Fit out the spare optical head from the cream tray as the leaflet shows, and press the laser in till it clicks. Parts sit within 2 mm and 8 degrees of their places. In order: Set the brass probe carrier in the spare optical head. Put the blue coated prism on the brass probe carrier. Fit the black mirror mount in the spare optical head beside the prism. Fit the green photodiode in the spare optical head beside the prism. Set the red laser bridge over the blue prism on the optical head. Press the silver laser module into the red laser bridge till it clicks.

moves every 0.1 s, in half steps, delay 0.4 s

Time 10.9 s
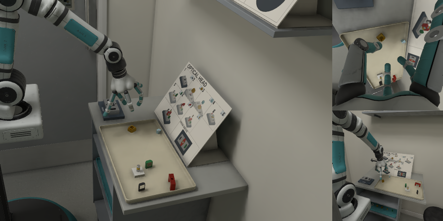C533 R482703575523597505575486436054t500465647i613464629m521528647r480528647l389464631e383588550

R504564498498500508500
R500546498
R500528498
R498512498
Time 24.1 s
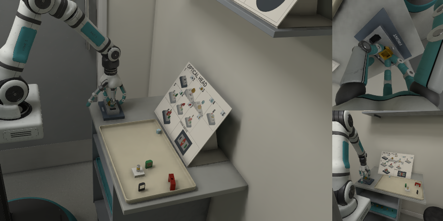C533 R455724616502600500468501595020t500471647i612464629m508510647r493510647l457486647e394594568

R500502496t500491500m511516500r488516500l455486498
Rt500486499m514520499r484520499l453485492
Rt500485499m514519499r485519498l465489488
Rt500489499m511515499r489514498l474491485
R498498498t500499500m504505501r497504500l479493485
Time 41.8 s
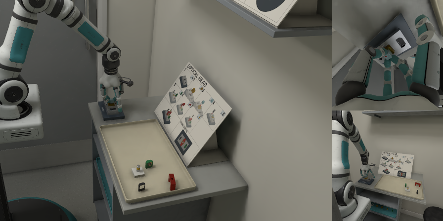C533 R455720614501600508403503475013t500485646i589471645m508512646r491512646l411471645e391592564

R498502496m493492495r503501499
R498504496
Rm493491494r505500499
R498504496t500508496m492490493r506499498
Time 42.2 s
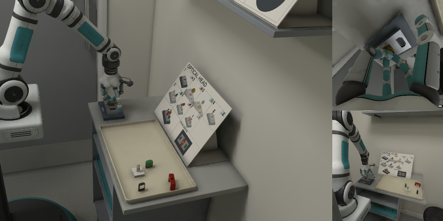C533 R455720614501600508403503475011t500488645i589471645m511513647r490507645l411471645e391592564

Rt500509495m492489492r507499497
hold
Rm492489493r508500498
R498502496m491489493r508501498
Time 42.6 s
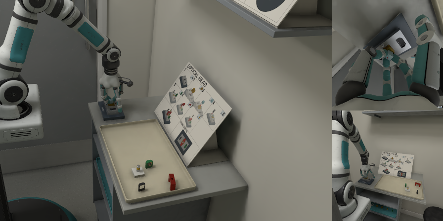C533 R455721614501600508403503475011t500488645i589471645m510513646r491507645l411471645e391592564

R498496496
R498492496
R498492496t500506497m490490493r507502499
Rt500504498m490491493r505503500
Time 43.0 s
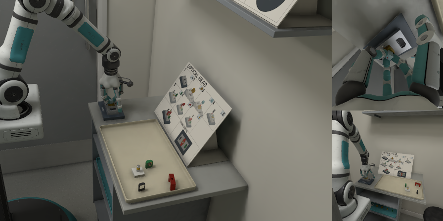C533 R455720614501600508403503475011t500488645i589471645m511513646r492508645l411471645e391592564

Rm489491492
Rt501504498
R500498498500502500500r505500498
R500498500500504502500
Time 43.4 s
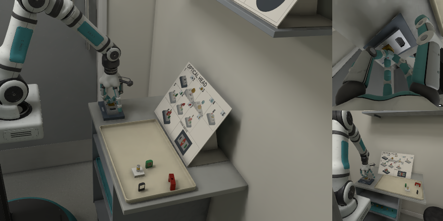C533 R455720614501600508403503475012t500488645i589471645m512513647r493511645l411471645e391592563

R500498500500508504500
R500498498498512504500
R502498498496512504500
R502498498496512506500t501504498m489491493
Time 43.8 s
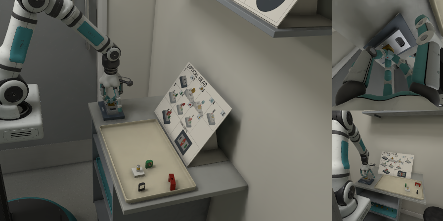C533 R455720614500600508403502476012t500488645i589471645m511513646r493511645l411471645e391592564

R502498498498514506500
R500498498498516506500
R500498500496516506500
R502498500496516508500
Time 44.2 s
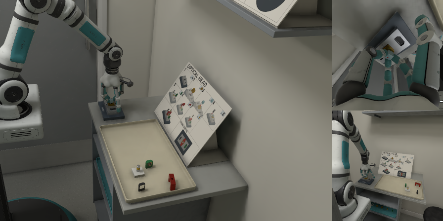C533 R456720614497600506401497486012t500488645i589471645m510513646r493511645l411471645e393592565

R502498500498514508500t501504498m490490492r504500499
R502500498498514506500
R502500498496514506500t501504498
R500500498498512504500t501504497
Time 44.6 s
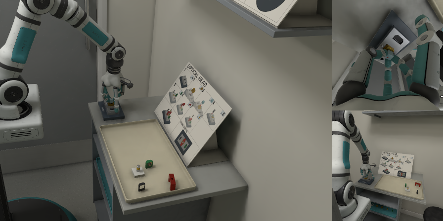C533 R456719615492600504400492499012t500488645i589471645m509513646r493511645l411471645e395593566

R500502498498508504500t501505497
R500500496500504502500t501505497
R500498498500502500500
R498498498t501505498
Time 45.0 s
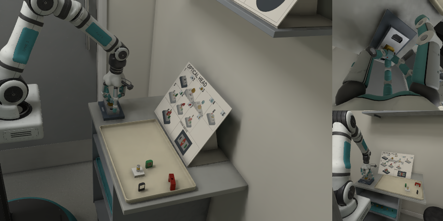C533 R456720615488599503401488507012t500487646i589471645m509513646r493511646l411471645e397595567

Rt501505498r503500499
Rt501505497
R498498498502498498500t501505497
R498498496504496494500
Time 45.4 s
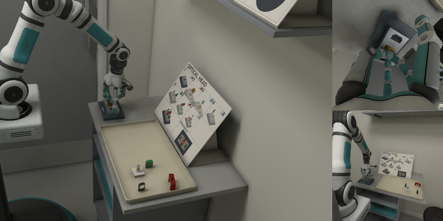C533 R456720615488599503401487510012t500487646i589471645m508513646r493511646l411471645e398595567

R496498496504496492500
R496496496504496492500
R498496498504496492500
R496498498504496494500
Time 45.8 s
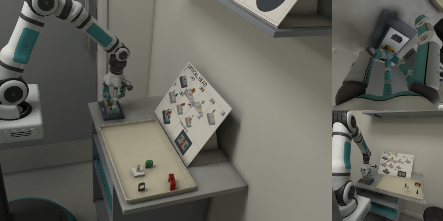C533 R456720615490599504401490508012t500487645i589471645m508513646r493511646l411471645e397594567

R498498498
Rt501505497m492489492
hold
hold
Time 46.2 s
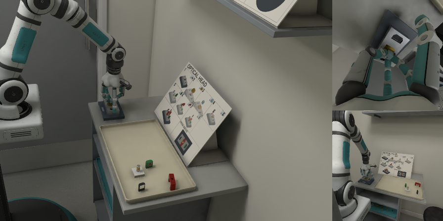C533 R456720615495600506400495505012t500487645i589471645m508513646r493511646l411471645e394593565

R498500498
R498502498
R498504498
hold
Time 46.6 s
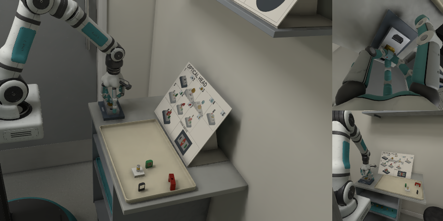C533 R456720615495600507400495505012t500486645i589471645m508512645r493511646l411471645e394593565

R500500496
R500500496
hold
hold
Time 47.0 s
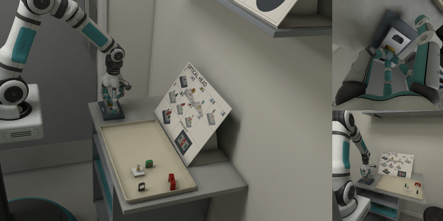C533 R456721615495600507400495505012t500486645i589471645m508512645r493511646l411471645e394593566

R500502498t501504498m494492495r502500500
R500504498t500501500m498497499r501500500
Rt500499500m500501500r500501500
hold
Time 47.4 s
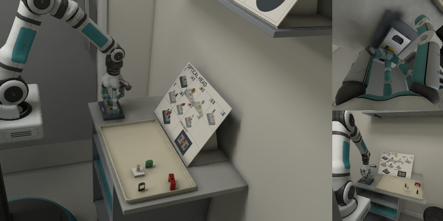C533 R456721615495600507400495505012t500486645i589471645m508512645r493511646l411471645e395593566

Rm501501500r499501500
Rt500499500r499501500
Rt500497500m502502500r498503500
Rt500495500m502503499r497505500
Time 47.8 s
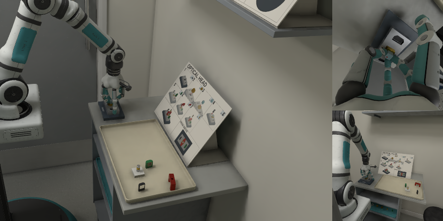C533 R456722615495600506400495505015t500485646i589471645m509514646r492512646l411471645e395593566

Rt500497500r498503500
Rt500497500i503499499r498503500l497499499
R498496498m500500501r499501500
R498486498t500497501
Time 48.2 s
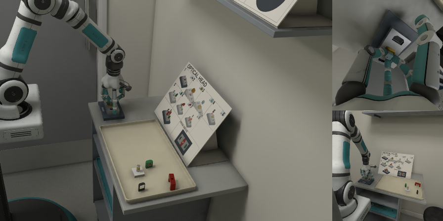C533 R456722615495600507400495505019t500483645i589471645m510515646r491514646l411471645e395593566

R500476492i507498496l493498496
R509474468504502492500i512496492m501500501r499501501l489496493
R517480440510508484500i513496492r498501501l488496492
R522488423514524480500t500499501i514495490l488496491
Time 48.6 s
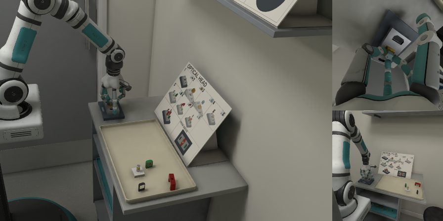C533 R456721615495600506400495505024t500480645i592470644m511517646r489516646l408470644e394593566

R524494419514542480500i510497492m501501500l489496491
R522496425514554482500i507498494
R518498430514558486500l494498495
R519498434516560490500
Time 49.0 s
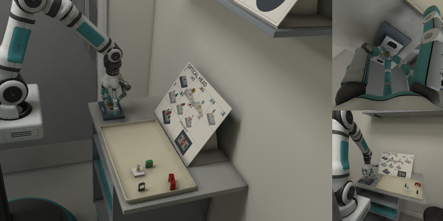C533 R460717602508599514402506518026t500479646i607465634m512517647r488517646l395466635e387590558

R519498438516562492500i501499499
R519498440516562494500
R519498440516562496500
R519500442516562498500
